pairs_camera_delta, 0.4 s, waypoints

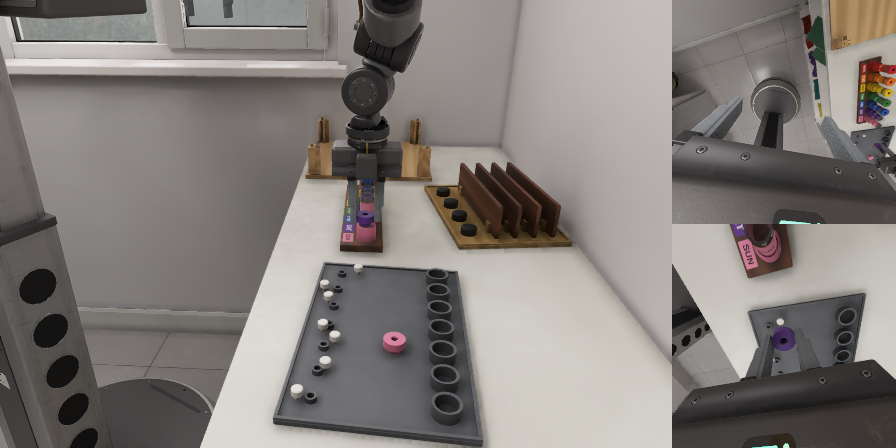R 50 -18 866, 0 90 43, 100 3 -6, 30. L -295 -492 1182, 0 91 42, 85 22 -47, 110. Camera 473, 0 -91 -42

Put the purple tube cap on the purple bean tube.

R: position x=+11 y=-82 z=+94 rotation rx=-0.1 ry=-0.1 rz=+0.1 grip=-30 | L: position x=+0 y=+0 z=+0
